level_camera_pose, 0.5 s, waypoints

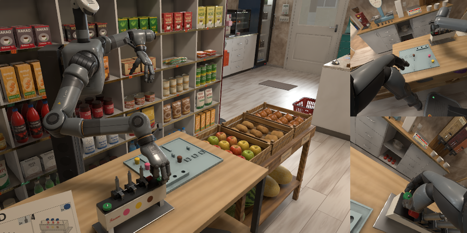R -56 621 862, 0 100 0, 61 0 -80, 19, tips 17 30 123, 25 65 124, 6 66 124, -13 40 61. L -195 397 1465, -34 92 -18, -80 -19 57, 96, tips 17 13 122, 29 -106 123, 6 -107 125, -18 -107 121. Base. Camera 1616, 0 40 92, 100 0 0
R486655466500600500561500420019t500500500i500500500m500500500r500500500 L451599616466592482420481557096t500500500i500500500m500500500r500500500 B500500500

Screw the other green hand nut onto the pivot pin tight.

R486655465500600499467499406004t501511497i499495498m500494498r500500497 L452599616
